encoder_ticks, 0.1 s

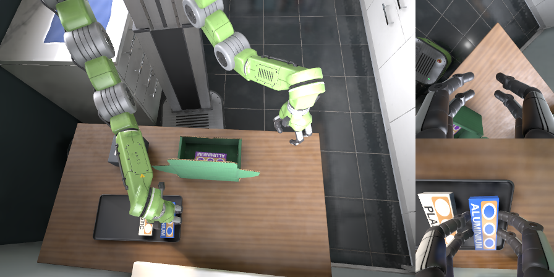R joints -18 52 -4 44 145 103 78, 674 -15 862, 12 -1 -99, 4 100 0, 42, tips 19 -29 146, 18 29 146, -18 29 146, -18 -29 146. L joints 34 -18 70 71 118 150 -61, 426 431 969, 12 8 -99, 81 56 14, 38, tips 18 27 147, 18 -27 147, -18 -27 147, -18 27 147. Torso joints 738. Base. Camera 705 198 1717, -35 -6 -94, 5 100 -8
1842,2645,2000,2550,3698,3223,2940,42,19,-29,146,18,29,146,-18,29,146,-18,-29,146,2435,1839,2843,2850,3387,3759,1349,38,18,27,147,18,-27,147,-18,-27,147,-18,27,147,738,0,0,2048

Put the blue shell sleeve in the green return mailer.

1844,2621,2034,2594,3661,3300,2892,27,19,-16,142,18,11,140,-18,11,141,-18,-10,141,2435,1838,2843,2851,3387,3759,1349,38,18,27,146,18,-27,147,-18,-27,147,-18,27,147,738,0,0,2048
